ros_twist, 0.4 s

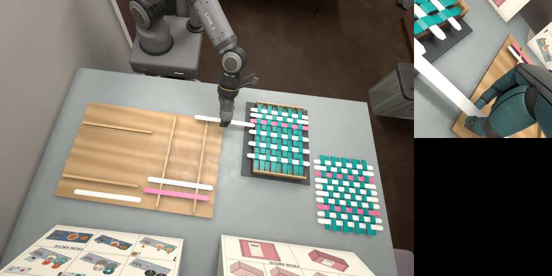R 421 321 51, -7 0 -100, 100 -6 -7, 5, tips 12 26 104, 13 51 105, 5 37 61. Base. Camera 717 258 690, -33 1 -94, -10 99 5

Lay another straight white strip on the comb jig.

twist: {linear: {x: -0.001, y: 0.000, z: -0.002}, angular: {x: 0.00, y: 0.00, z: 0.00}}
gripper: {position: 0.002}
thumb: {thumb_x: 0.000, thumb_y: 0.000, thumb_z: 0.000}
index: {index_x: 0.000, index_y: 0.000, index_z: 0.000}
middle: {middle_x: 0.000, middle_y: 0.000, middle_z: 0.000}
cmd_vel: {linear: {x: 0.000, y: 0.000}, angular: {z: 0.000}}
